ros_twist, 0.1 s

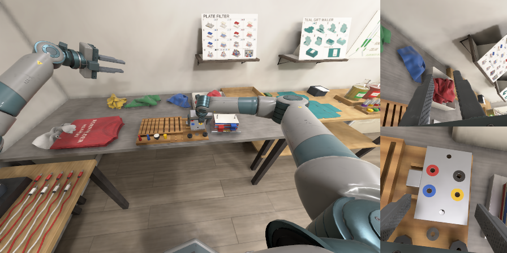R 746 -285 66, 48 -11 -87, -21 -98 0, 111. L 906 92 416, 57 -74 -35, -3 -45 89, 34. Base. Head -18 41. Camera 137 -27 611, 72 -24 -66, -31 -95 0

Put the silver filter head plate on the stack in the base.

right_twist: {linear: {x: 0.041, y: -0.007, z: -0.057}, angular: {x: 0.06, y: 0.13, z: 0.01}}
right_gripper: {position: 0.111}
left_twist: {linear: {x: 0.000, y: 0.000, z: 0.000}, angular: {x: 0.00, y: 0.00, z: 0.00}}
left_gripper: {position: 0.034}
cmd_vel: {linear: {x: 0.000, y: 0.000}, angular: {z: 0.00}}
head: {pan: 0.00, tilt: 0.00}
